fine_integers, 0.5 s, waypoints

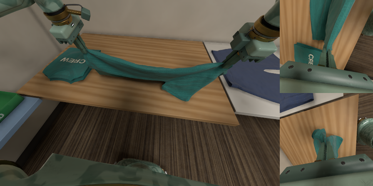R 545 -275 210, 22 0 -98, -97 -3 -22, 5. L 555 319 213, 22 -1 -97, -97 3 -22, 4. Base. Head 9 54. Camera 190 11 447, 58 9 -81, 15 -99 0
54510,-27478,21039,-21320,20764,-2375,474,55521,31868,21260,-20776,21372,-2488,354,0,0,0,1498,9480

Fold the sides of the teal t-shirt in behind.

53533,-27799,30145,-20360,20390,-3546,347,54152,32023,30422,-20438,20448,-3569,220,7,3,0,1495,9473
